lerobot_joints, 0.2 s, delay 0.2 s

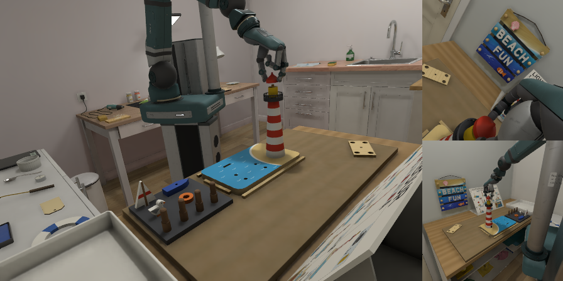R joints -67 5 114 24 0, 243 475 1137, -1 -1 -100, 39 92 -1, 18, tips 16 24 124, 15 70 125, 7 45 63. Torso joints 670. Base. Camera 1003 603 1239, -86 -39 -34, -37 92 -12
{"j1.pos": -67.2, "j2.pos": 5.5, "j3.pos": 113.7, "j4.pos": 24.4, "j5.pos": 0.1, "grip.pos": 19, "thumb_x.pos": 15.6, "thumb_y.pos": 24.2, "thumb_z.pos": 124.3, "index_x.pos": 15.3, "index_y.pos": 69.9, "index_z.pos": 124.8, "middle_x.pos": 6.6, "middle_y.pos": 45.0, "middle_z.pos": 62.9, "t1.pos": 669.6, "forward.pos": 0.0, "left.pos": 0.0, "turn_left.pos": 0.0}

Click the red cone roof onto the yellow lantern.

{"j1.pos": -67.2, "j2.pos": 6.9, "j3.pos": 113.3, "j4.pos": 24.7, "j5.pos": 0.2, "grip.pos": 3, "thumb_x.pos": 16.2, "thumb_y.pos": 33.6, "thumb_z.pos": 122.5, "index_x.pos": 16.3, "index_y.pos": 61.1, "index_z.pos": 122.9, "middle_x.pos": 6.6, "middle_y.pos": 45.0, "middle_z.pos": 62.8, "t1.pos": 669.6, "forward.pos": 0.0, "left.pos": 0.0, "turn_left.pos": 0.0}
